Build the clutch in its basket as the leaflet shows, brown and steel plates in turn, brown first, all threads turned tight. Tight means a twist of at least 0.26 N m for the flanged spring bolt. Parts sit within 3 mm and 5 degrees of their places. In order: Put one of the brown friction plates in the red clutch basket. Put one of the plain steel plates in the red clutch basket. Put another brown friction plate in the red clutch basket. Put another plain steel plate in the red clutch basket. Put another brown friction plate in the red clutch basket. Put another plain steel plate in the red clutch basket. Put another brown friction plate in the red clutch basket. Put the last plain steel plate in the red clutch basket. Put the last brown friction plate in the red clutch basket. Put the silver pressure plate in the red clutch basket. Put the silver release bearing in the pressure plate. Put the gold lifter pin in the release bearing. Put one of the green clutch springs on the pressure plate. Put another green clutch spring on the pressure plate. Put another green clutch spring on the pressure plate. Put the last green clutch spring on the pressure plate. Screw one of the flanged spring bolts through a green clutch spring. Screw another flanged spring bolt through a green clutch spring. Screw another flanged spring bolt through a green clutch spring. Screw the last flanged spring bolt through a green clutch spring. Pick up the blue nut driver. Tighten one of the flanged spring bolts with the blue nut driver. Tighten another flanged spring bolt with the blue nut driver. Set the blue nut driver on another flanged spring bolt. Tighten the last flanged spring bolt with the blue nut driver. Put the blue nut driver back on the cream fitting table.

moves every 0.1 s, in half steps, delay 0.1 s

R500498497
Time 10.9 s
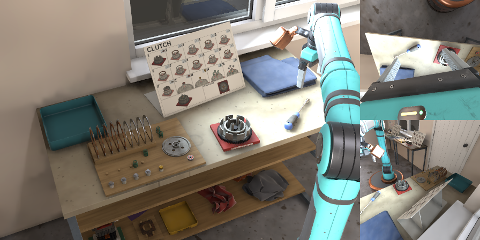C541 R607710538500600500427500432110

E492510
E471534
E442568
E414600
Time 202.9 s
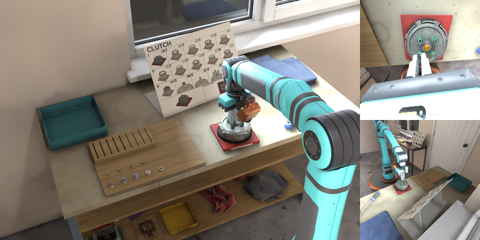C541 R544757539500600500583500556019

R499498497500370500500
R501496499500360500500
R500496497500358500500
R499496498500358500500
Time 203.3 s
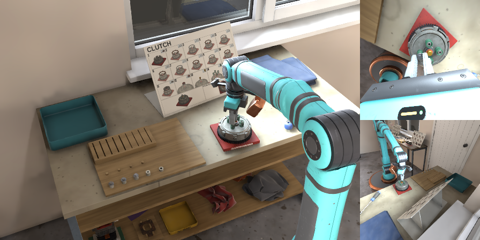C541 R544756539500600500520500598016

R500498498500358500500
R500498498500358500500
R500498498500358500500
R501498498502358501500
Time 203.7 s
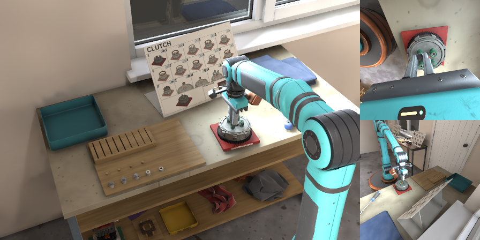C541 R544757539500600500441501581016

R500498497502358501500
R500496497501358501500
R501496497500358500500
R501496497500358500500
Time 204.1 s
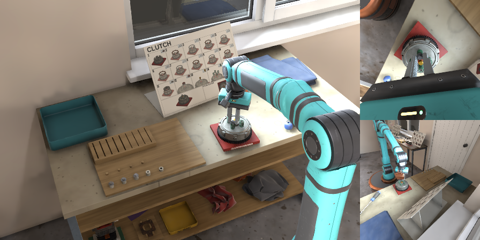C541 R544756539500600500401500511016

R500498498500358500500
R500498498500358500500
R501498498500358500500
R501498498500358500500
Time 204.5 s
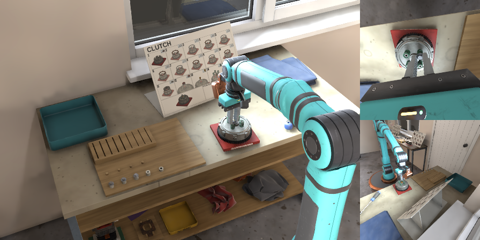C541 R544756539500600500418500442016

R500498497500358500500
R500498497500358500500
R499496498500358500500
R500496498500358500500
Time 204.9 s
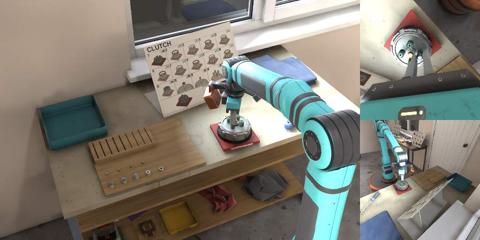C541 R544757539500600500498500400016

R500496498500358500500
R500498498500358500500
R501498498500362500500
R499498497498396499500
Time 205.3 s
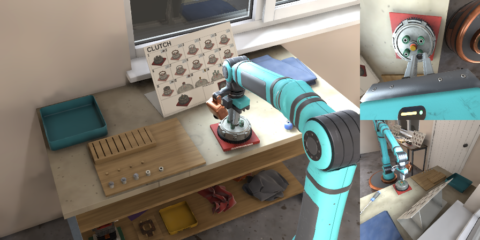C541 R544756539500600501572501431016

R500498497499444499484
R499498498500514500500
R501498497500576500500
R501498497500620500500
